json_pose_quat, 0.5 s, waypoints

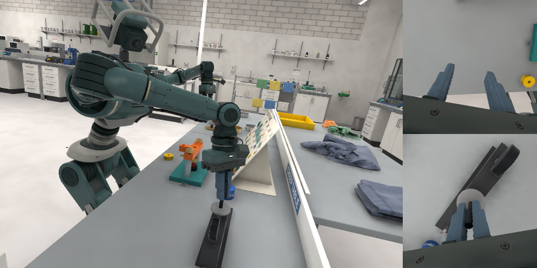R 534 -349 132, 13 -11 -98, -65 -76 0, 10. L 336 328 234, 16 -4 -99, -25 -97 0, 48. Base. Camera 571 -902 448, -19 94 -28, 97 23 11
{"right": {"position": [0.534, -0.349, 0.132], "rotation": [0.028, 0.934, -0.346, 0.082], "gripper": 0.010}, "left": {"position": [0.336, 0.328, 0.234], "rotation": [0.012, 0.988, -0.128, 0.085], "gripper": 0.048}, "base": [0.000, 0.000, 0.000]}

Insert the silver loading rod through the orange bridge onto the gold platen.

{"right": {"position": [0.529, -0.338, 0.205], "rotation": [0.027, 0.934, -0.346, 0.083], "gripper": 0.000}, "left": {"rotation": [0.010, 0.988, -0.125, 0.085]}, "base": [-0.001, 0.000, 0.000]}
